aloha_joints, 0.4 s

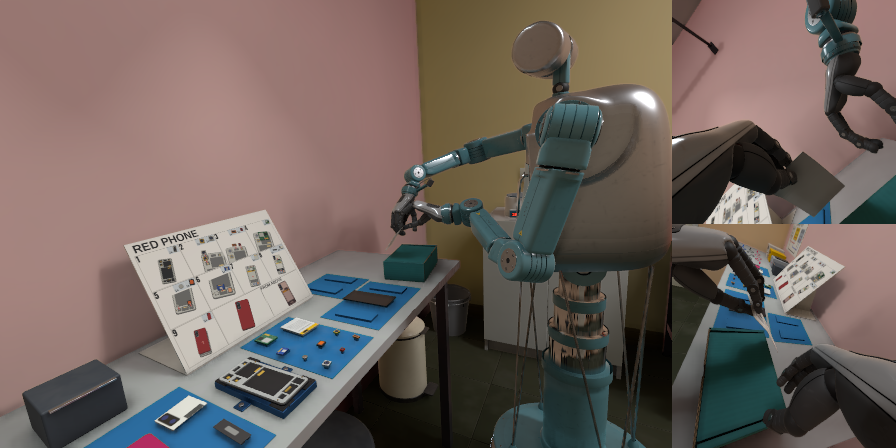R joints 86 39 -97 83 101 -48 -5, 523 -137 126, -27 7 -96, 67 73 -13, 35, tips 16 22 124, 21 72 126, 4 72 125. L joints 18 5 -55 109 -61 -63 64, 493 -2 174, 77 0 -64, -64 0 -77, 0, tips 15 -42 124, 22 -53 125, 4 -53 126. Torso joints 340. Base. Camera 136 1139 433, 47 -86 -19, -88 -46 -9
[0.309, 0.085, -0.966, 1.900, -1.073, -1.103, 1.123, 0.00, 0.015, -0.042, 0.124, 0.022, -0.053, 0.125, 0.004, -0.053, 0.126, 1.501, 0.676, -1.685, 1.442, 1.757, -0.838, -0.081, 0.37, 0.016, 0.022, 0.124, 0.021, 0.072, 0.126, 0.004, 0.072, 0.125, 0.340, 0.000, 0.000, 0.000]

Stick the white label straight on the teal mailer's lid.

[0.310, 0.088, -0.964, 1.901, -1.069, -1.101, 1.124, 0.00, 0.016, -0.053, 0.120, 0.021, -0.045, 0.121, 0.004, -0.048, 0.123, 1.501, 0.671, -1.685, 1.439, 1.756, -0.839, -0.080, 0.36, 0.015, 0.022, 0.124, 0.021, 0.072, 0.125, 0.004, 0.072, 0.126, 0.340, -0.010, -0.056, 0.012]
